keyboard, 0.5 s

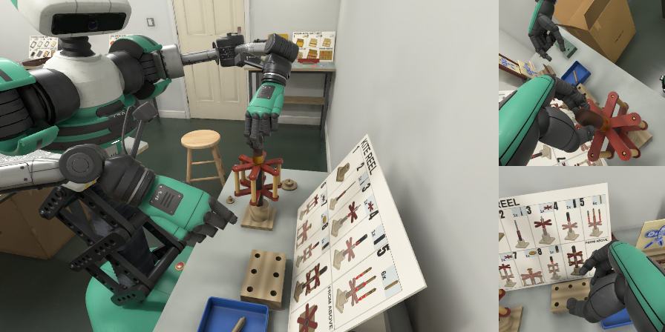R -64 321 371, 38 76 53, 80 1 -60, 24, tips 15 20 124, 15 74 126, 6 43 74, -10 40 66, -22 39 60. L 14 295 605, 0 100 1, 44 -1 90, 19, tips 16 -30 124, 23 -66 125, 7 -62 125, -10 -43 56, -22 -42 51. Base. Camera 549, -2 52 86, 100 3 0

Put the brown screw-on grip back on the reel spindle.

L> s1 e6 z3 thumb 0 14 4 index 0 -11 2 middle 0 -6 1
